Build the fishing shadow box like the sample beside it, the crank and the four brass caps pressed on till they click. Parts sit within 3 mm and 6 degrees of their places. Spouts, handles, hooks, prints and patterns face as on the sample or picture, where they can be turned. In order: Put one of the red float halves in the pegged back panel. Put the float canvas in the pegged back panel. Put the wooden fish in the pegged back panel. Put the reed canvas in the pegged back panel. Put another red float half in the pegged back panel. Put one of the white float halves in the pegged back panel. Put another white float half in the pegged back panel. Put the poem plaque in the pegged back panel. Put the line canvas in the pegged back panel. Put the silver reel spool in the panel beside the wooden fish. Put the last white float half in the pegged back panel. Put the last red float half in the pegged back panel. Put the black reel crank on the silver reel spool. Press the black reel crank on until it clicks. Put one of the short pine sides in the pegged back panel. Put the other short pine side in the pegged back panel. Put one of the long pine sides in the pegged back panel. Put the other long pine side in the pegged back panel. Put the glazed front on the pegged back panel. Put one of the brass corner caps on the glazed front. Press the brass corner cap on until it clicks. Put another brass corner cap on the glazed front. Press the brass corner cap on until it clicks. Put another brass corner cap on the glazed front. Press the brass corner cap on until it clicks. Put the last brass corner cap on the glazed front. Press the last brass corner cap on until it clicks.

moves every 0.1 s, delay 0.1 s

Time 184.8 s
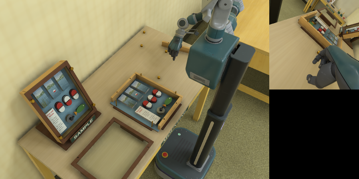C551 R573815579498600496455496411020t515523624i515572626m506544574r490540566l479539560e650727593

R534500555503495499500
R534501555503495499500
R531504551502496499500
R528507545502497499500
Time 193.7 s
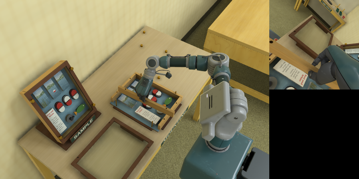C551 R508798468502600502445503417003t515533624i516557625m506545563r490542556l478542551e592733470

R473525493501503501500
R488524496501502501500
R498515498
hold
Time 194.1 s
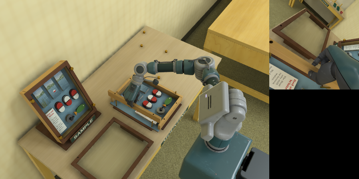C551 R498807467502600502442503419003t515533624i516557625m506545563r490542556l478542551e585738469

hold
hold
R501501499499501501500
R501503500499502501500
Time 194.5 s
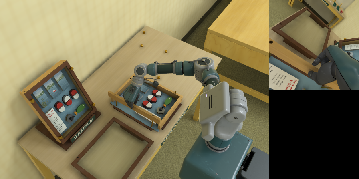C551 R498808466502600502442503419003t515533624i516557625m506545563r490542556l478542551e585738469

R501503500
R501501499
Rt503513496r500501500
hold
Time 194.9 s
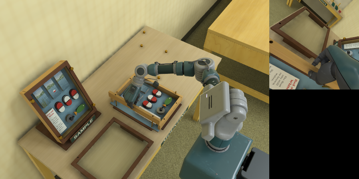C551 R498809467501600501440502420003t515533624i516557625m506545563r490542556l478542551e585738469

hold
R500500499500500501500
R501501498
R501503498
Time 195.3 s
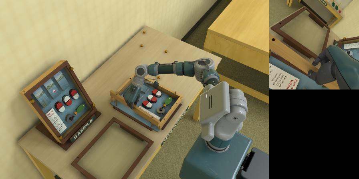C551 R498810467500600501440501420003t516533624i516557625m506545563r490543556l478542551e586739469

R501503498
R500503499
R500504499
R500505499
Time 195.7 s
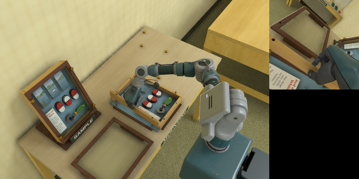C551 R498810467500600501440501420003t516533624i516557625m506545563r490543556l478542551e585739469

R500499499t500513496i502489496
R501498499
hold
hold
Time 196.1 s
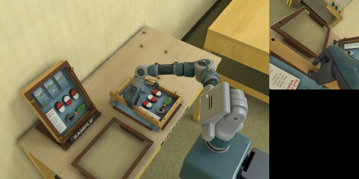C551 R498811467500600501440501420003t516533624i516557625m506545563r490543556l478542551e585739469

hold
hold
R500498499499500501500
R501497500
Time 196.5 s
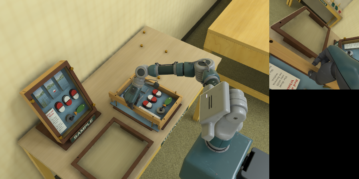C551 R499811467500600501440501420003t516533624i516557625m506545563r490543556l478542551e586739469

R501496500498500502500
R500496499
R500497498499500501500
hold
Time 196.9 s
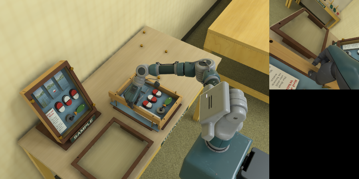C551 R498809467498600499440498420003t515533624i516557625m506545563r490543556l478542551e586740469

hold
hold
R500500499
R500502499500501499500
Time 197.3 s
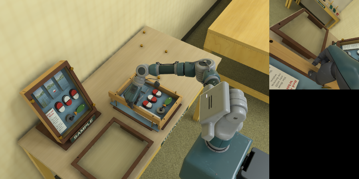C551 R498809467498600499440498420003t515533624i516557625m506545563r490543556l478542551e586740469

R500504499499501499500
R500504498
R500504498
R500504498
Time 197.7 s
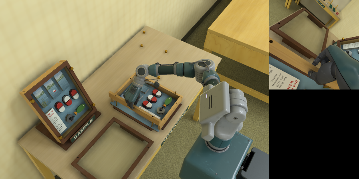C551 R498811467499600498439497420003t515533624i516557625m506545563r490543556l478542551e586741468

hold
R500501499
hold
hold
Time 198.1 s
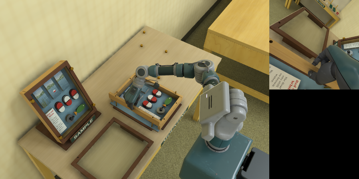C551 R498812467499600498439497420003t515533624i516557625m506545563r490543556l478542551e585741468

hold
R501504498501500500500
R501509498
R501514498501500501500
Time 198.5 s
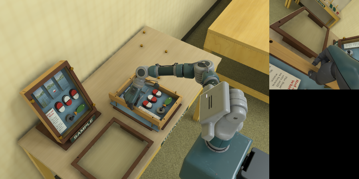C551 R498814467499600498439498420003t515533624i516557625m506545563r490543556l478542551e585742468

R500515498
R501516498
R500515499
R501515499
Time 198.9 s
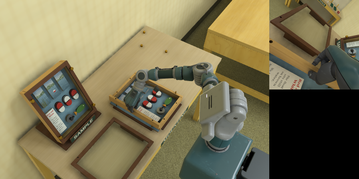C551 R499821467498600499439498420003t515533624i516557625m506545563r490543556l478542551e584745467

R500514499
R500513498
R500510498
R500505499
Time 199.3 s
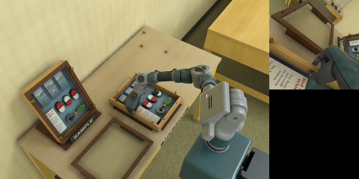C551 R498826467498600499439498420003t515533624i516557625m506545563r490543556l478542551e583748466

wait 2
Rt501510497i501491497
Rt500503499i500497499
R501499498t500499500i500501500
Rt500499500i500501500e498497501
R500498499t500498500i500502500
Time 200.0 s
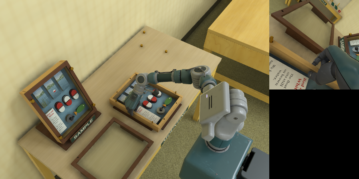C551 R499827467498600499439498420005t515532624i516559625m506545563r490543556l478542551e583748466

R500496499t500498500i500502500
R500489499t500495500i499507500m500500502r500499501l500499501
R502482501500499500500t500494500i499509500m500501504r500499502
R508481510499494501500m500499505r500498506l501498505
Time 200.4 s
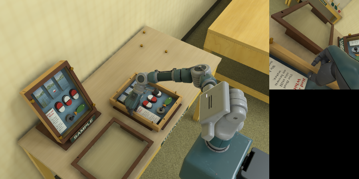C551 R499823467498600499440498420013t515527624i515566625m506546565r490542557l478541552e583746467

R516485521498488501500m500498507r500499504l501499504
R521491530497482501500r500498504
R522495534495478501500m500499504r500498503l500500502
R524499536495480501500m500500502r500499503
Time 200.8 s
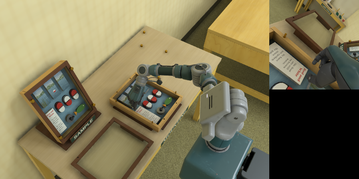C551 R506819478497600494459493409016t515525624i515569625m507543572r490539563l478540556e580746466

R526501537497486501500m500500502l500500502
R525506534499493500500r500501502
R521509527l501500502
R513513515
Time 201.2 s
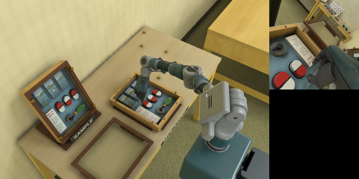C551 R515821492496599490471489405016t515525624i515569625m507543574r490540565l478540558e569747463

R506513507
R502509500
hold
hold
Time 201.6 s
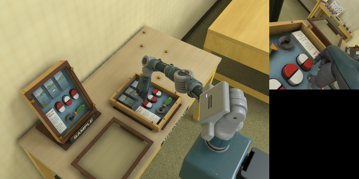C551 R516825494497599490471490405016t515525624i515569625m507543574r490540566l479539559e561749460

hold
hold
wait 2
R502500496
R503502497
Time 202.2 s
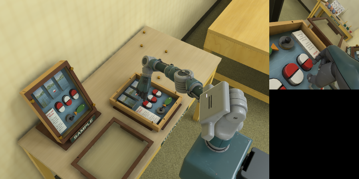C551 R517825494497600490471490405016t515525624i515569625m507543574r490540566l479539559e561749460

R504504496
R503503496
R503502496
R502500496
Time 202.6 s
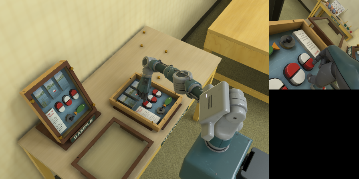C551 R518827495497600490471490405016t515525624i515569625m507543574r490540566l479539559e558750459

hold
hold
hold
R501499497501500500500
R501499497504500499500
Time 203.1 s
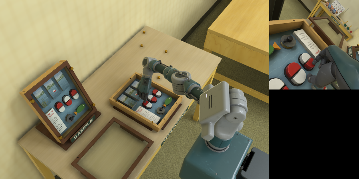C551 R518827494497599490471490405016t515525624i515569625m507543574r490540566l479539559e558751458

R501498495507500498500
R503497494509500498500e541490518
R501497495510500498500
R499498495511500497500
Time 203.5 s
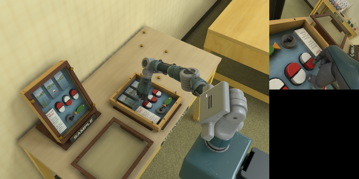C551 R518827494500600500471500404016t515525624i515569625m507543574r490540566l479539559e573747465

R499500496509500497500
R500502497506500499500
R500503498
R501504499
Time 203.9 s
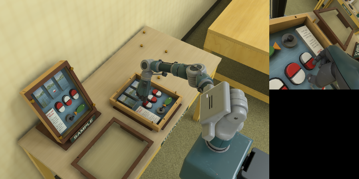C551 R517827493502599510471511405016t515525624i515568625m507543574r490540566l479539559e577745466

Ri499502501
R501504499i499503501
R501500499
hold
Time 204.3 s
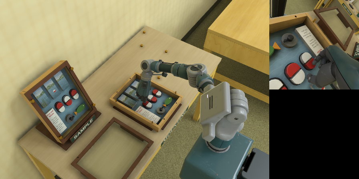C551 R517827493502599510471510405015t515525624i515567625m507543574r490540566l479539559e577745466

Ri499504501
Ri500504501
hold
hold
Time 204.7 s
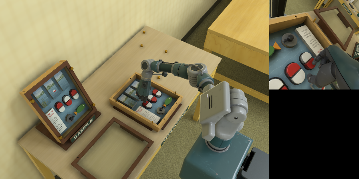C551 R517827494502599510471511405016t515525624i515568626m507543574r490540566l479539559e578745466

R501495498
R501490498
R500486499
R500487499i500498499
R501492498
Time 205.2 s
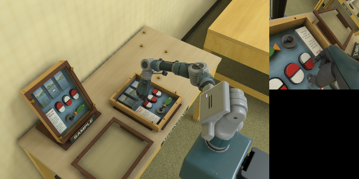C551 R517823494502599511471511405018t515525624i515572626m507543574r490540566l479539559e579743467

hold
hold
R500499499
hold
hold
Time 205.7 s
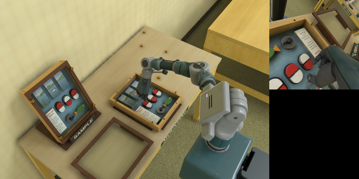C551 R518822494502599510471511405017t515525624i515569625m507543574r490540566l479539559e580743467

R500499498
hold
Rt500496501i500505501m499500504r500500501
Rt500485502i500517502m499505523r500498512l501498506
Rt500473501i504528501m498528544r499508538l501500526
Rt500470498i505528497m496552542r497542553l497523545
Rt500478497i505518497m499550524r498565539l491558537
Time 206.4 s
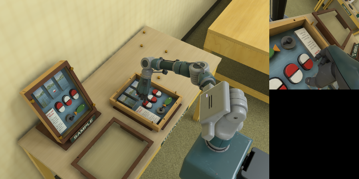C551 R518822493502599510471511405058t515504626i517594627m503559612r489542595l480537579e580743467

Rm501535506r499548515l492561514
Rm501516500r500524499l496535497
Rr500511498l501512495
R500497498t500502501i500493501m500497500r500501499l501494503
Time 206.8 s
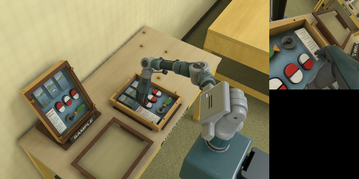C551 R518822493502599510471511405096t515488623i521606624m504605625r488601622l471599605e580743467

R500487496t500508501i500487501m500490500r500492499l501494503
R500476491501499499500t500511501i500485501m500488500r500489500
R498474474505495498500t500513501i500488500m500488500r500489500l500494502
R495480455509490498500i500488500m500488500r500488500l500489502e518485505
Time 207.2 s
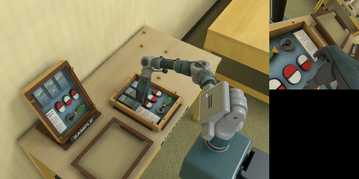C551 R517816492503599511472512405081t515496624i521590625m504594625r488594622l472593608e584739468

R493488439512485498500i500488500m500488500r500488500l500487501e513487504
R492494434515483498500t500504498i500488500m500488500r500488500e505492502
R492499431517480498500t500508499i500495500m500488500r500488500l500497498e495495501
R492500430518479500500t500511500i500495500m500495500r500495500
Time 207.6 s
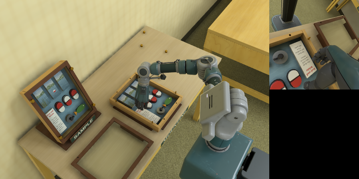C551 R514812469502595530492530405056t515506624i521575625m504578625r488578622l473578610e587735470

R493500430519477501500t500512500m500495500r500496500l500497500
R494501430519476503500t500507500i500499500m500499500l500496500
R495501432519476505500i500497500m500496500
R495502432519476506500t500501500i500499500m500499500l500499500
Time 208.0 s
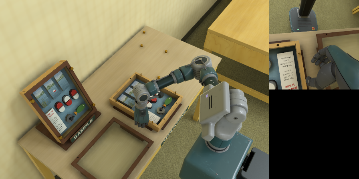C551 R511812443487584552520554418040t515518624i521573625m504573625r488572622l473575609e576737468

R495502433519476508500l500499500
R494502433518476509500t501506499i500497499m500499499
R495502433517477511500t500503500i501500500m500500499
R495503433515478512500t500502500i500499500m500499500e444520465
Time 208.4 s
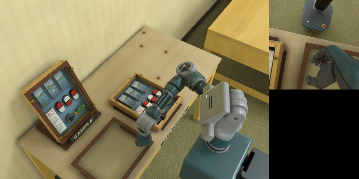C551 R507812417459566563536575445034t515521624i521570625m504571625r488572622l473574609e556744460

R495505434513479512500t500506499i500498500m500499500
R495509437511481511500t500501500i500501500m500500501
R496517446509484510500
R497524458507488508500m500501500
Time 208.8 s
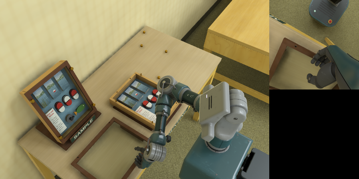C551 R504814391433546558535589470031t515524624i521570625m504571625r488572622l473574609e536753442

R498528475504493505500
R499526489e503519488
R500516497e508513498
hold
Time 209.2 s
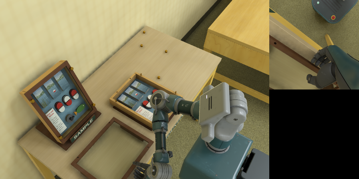C551 R503824382425539554532592478033t515523624i521571625m504571625r488572622l473574609e535761435

hold
R500500499
hold
hold
hold
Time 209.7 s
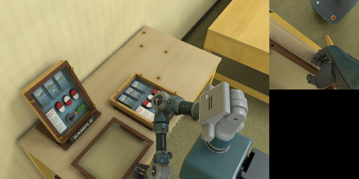C551 R503825382425539554532592477033t515523624i521571625m504571625r488572622l473574609e535762436

R500500500
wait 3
R500501499
R499503500e504504501
R498504500e507507502
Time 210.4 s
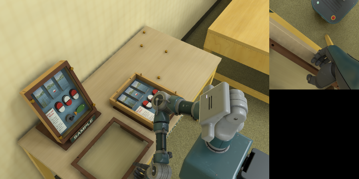C551 R502825383425539554532592477033t515523624i521571625m504571625r488572622l473574609e536762436

R497504501e509508503
R497502501e508506503
R497502502e505503503
R496500502e502499503
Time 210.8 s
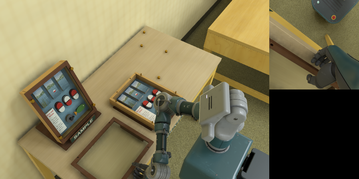C551 R501827383425539554532592477033t515523624i521571625m504571625r488572622l473574609e539764437

R495500502
R496499501500499500500
R496500501
R497500502
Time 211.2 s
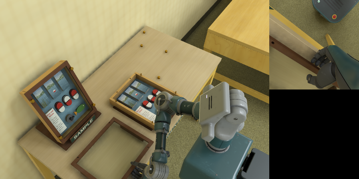C551 R500827385425539553532592477033t515523624i521571625m504571625r488572622l473574609e539763437

R496500502
R497500502
R497500501
R497500501
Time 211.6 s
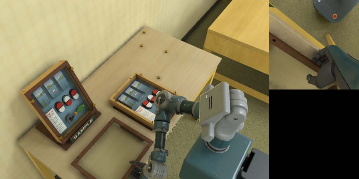C551 R498827386425539553532592477033t515523624i521571625m504571625r488572622l473574609e539763438

hold
hold
hold
R501499499t500503500i500497500m500497500r500496500l500497500
Rt500504500i500496500m500495500r500495500l500495500
